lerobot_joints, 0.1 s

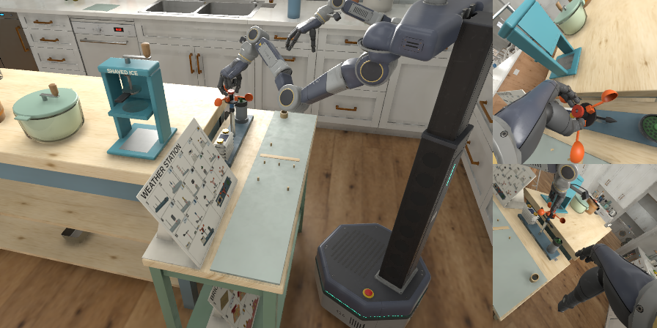R joints 40 74 -64 81 86 -68 -22, 585 -116 1121, 10 14 -99, 57 80 17, 96, tips 15 -12 123, 21 106 124, 4 106 125, -13 107 122, -28 104 102. L joints 13 60 -32 62 -7 -104 69, 643 276 1042, 0 0 -100, -46 -89 0, 32, tips 15 -23 124, 23 -70 125, 6 -70 125, -10 -39 64, -21 -38 57. Torso joints 658. Base. Camera -353 1214 1705, 56 -57 -61, -73 -69 -2
{"right_j1.pos": 40.5, "right_j2.pos": 74.2, "right_j3.pos": -64.0, "right_j4.pos": 81.2, "right_j5.pos": 85.8, "right_j6.pos": -68.0, "right_j7.pos": -22.0, "right_grip.pos": 100, "right_thumb_x.pos": 14.9, "right_thumb_y.pos": -12.0, "right_thumb_z.pos": 123.1, "right_index_x.pos": 21.1, "right_index_y.pos": 105.7, "right_index_z.pos": 124.2, "right_middle_x.pos": 3.9, "right_middle_y.pos": 106.3, "right_middle_z.pos": 125.3, "right_ring_x.pos": -12.5, "right_ring_y.pos": 106.7, "right_ring_z.pos": 121.6, "right_little_x.pos": -28.1, "right_little_y.pos": 104.4, "right_little_z.pos": 102.2, "left_j1.pos": 12.7, "left_j2.pos": 59.7, "left_j3.pos": -32.1, "left_j4.pos": 62.0, "left_j5.pos": -7.4, "left_j6.pos": -103.6, "left_j7.pos": 68.5, "left_grip.pos": 34, "left_thumb_x.pos": 15.4, "left_thumb_y.pos": -23.1, "left_thumb_z.pos": 124.5, "left_index_x.pos": 23.4, "left_index_y.pos": -70.4, "left_index_z.pos": 125.3, "left_middle_x.pos": 6.2, "left_middle_y.pos": -70.5, "left_middle_z.pos": 125.5, "left_ring_x.pos": -9.7, "left_ring_y.pos": -39.3, "left_ring_z.pos": 63.8, "left_little_x.pos": -20.9, "left_little_y.pos": -38.2, "left_little_z.pos": 57.1, "t1.pos": 658.3, "forward.pos": 0.0, "left.pos": 0.0, "turn_left.pos": 0.0}

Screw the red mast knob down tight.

{"right_j1.pos": 40.5, "right_j2.pos": 74.2, "right_j3.pos": -64.0, "right_j4.pos": 81.3, "right_j5.pos": 85.8, "right_j6.pos": -68.0, "right_j7.pos": -22.0, "right_grip.pos": 100, "right_thumb_x.pos": 14.9, "right_thumb_y.pos": -12.0, "right_thumb_z.pos": 123.1, "right_index_x.pos": 21.1, "right_index_y.pos": 105.6, "right_index_z.pos": 124.3, "right_middle_x.pos": 3.9, "right_middle_y.pos": 106.3, "right_middle_z.pos": 125.3, "right_ring_x.pos": -12.6, "right_ring_y.pos": 106.7, "right_ring_z.pos": 121.6, "right_little_x.pos": -28.2, "right_little_y.pos": 104.3, "right_little_z.pos": 102.2, "left_j1.pos": 6.3, "left_j2.pos": 65.4, "left_j3.pos": -28.7, "left_j4.pos": 48.4, "left_j5.pos": -12.1, "left_j6.pos": -109.7, "left_j7.pos": 84.9, "left_grip.pos": 33, "left_thumb_x.pos": 15.2, "left_thumb_y.pos": -23.1, "left_thumb_z.pos": 124.5, "left_index_x.pos": 23.8, "left_index_y.pos": -70.1, "left_index_z.pos": 125.3, "left_middle_x.pos": 6.2, "left_middle_y.pos": -69.9, "left_middle_z.pos": 125.5, "left_ring_x.pos": -9.6, "left_ring_y.pos": -39.3, "left_ring_z.pos": 65.4, "left_little_x.pos": -21.0, "left_little_y.pos": -38.4, "left_little_z.pos": 58.6, "t1.pos": 658.2, "forward.pos": 0.0, "left.pos": -0.1, "turn_left.pos": 0.0}
